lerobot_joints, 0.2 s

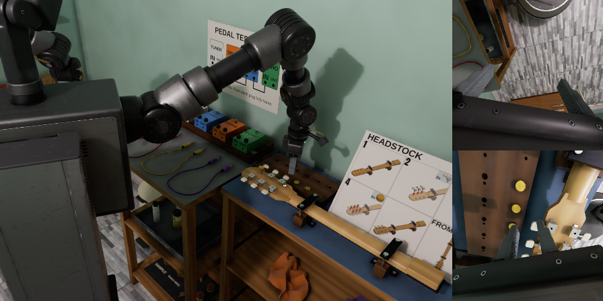R joints 1 122 -70 102 -19 20 41, 163 -722 111, 0 1 -100, -80 61 0, 31. L joints 129 -14 -128 98 -37 32 -156, 454 -51 211, 0 0 -100, 0 100 0, 110. Torso joints 778. Base. Camera -745 -138 829, 79 -30 -53, -33 -94 3
{"right_j1.pos": 1.1, "right_j2.pos": 121.7, "right_j3.pos": -69.9, "right_j4.pos": 102.4, "right_j5.pos": -19.3, "right_j6.pos": 20.4, "right_j7.pos": 41.3, "right_grip.pos": 28, "left_j1.pos": 129.3, "left_j2.pos": -14.2, "left_j3.pos": -128.1, "left_j4.pos": 98.0, "left_j5.pos": -37.0, "left_j6.pos": 31.7, "left_j7.pos": -155.7, "left_grip.pos": 100, "t1.pos": 777.6, "forward.pos": 0.0, "left.pos": 0.0, "turn_left.pos": 0.0}

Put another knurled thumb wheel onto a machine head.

{"right_j1.pos": -2.5, "right_j2.pos": 119.8, "right_j3.pos": -74.4, "right_j4.pos": 96.4, "right_j5.pos": -12.2, "right_j6.pos": 23.3, "right_j7.pos": 14.0, "right_grip.pos": 28, "left_j1.pos": 129.3, "left_j2.pos": -14.3, "left_j3.pos": -128.1, "left_j4.pos": 97.9, "left_j5.pos": -37.0, "left_j6.pos": 31.8, "left_j7.pos": -155.7, "left_grip.pos": 100, "t1.pos": 777.5, "forward.pos": 0.2, "left.pos": 0.1, "turn_left.pos": 0.0}
